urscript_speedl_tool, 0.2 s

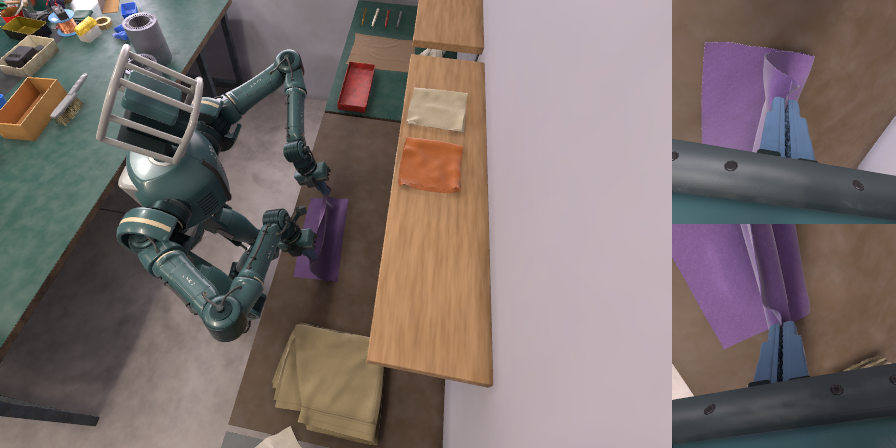R -76 1047 531, 42 91 -6, 90 -42 -12, 2. L -38 1050 788, 42 91 -6, 90 -43 -13, 2. Base. Camera 1929, 0 85 53, 100 0 0

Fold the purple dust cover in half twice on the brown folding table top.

speedl(in_tool([0.003, -0.092, 0.040, -0.10, 0.02, 0.00]), a=5) # right
rq_move(246) # right
speedl(in_tool([-0.003, -0.082, 0.038, -0.10, 0.00, 0.00]), a=5) # left
rq_move(247) # left
set_base([0.000, 0.000, 0.00])
